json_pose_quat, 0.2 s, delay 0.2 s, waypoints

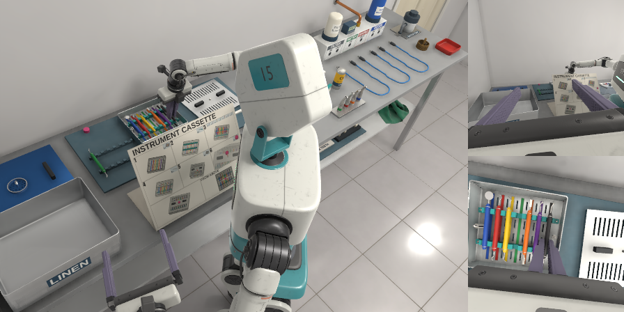R 431 -525 904, 13 -13 -98, -70 -71 0, 10. L 362 262 1197, 42 -90 -7, -88 -43 22, 128. Base. Camera 180 764 2093, -2 -68 -73, -99 -9 11
{"right": {"position": [0.431, -0.525, 0.904], "rotation": [0.035, 0.921, -0.378, 0.083], "gripper": 0.010}, "left": {"position": [0.362, 0.262, 1.197], "rotation": [0.427, 0.657, -0.320, 0.531], "gripper": 0.128}, "base": [0.000, 0.000, 0.000]}

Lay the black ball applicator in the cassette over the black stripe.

{"right": {"position": [0.432, -0.525, 0.895], "rotation": [0.034, 0.921, -0.378, 0.083], "gripper": 0.014}, "left": {"position": [0.363, 0.262, 1.197]}}
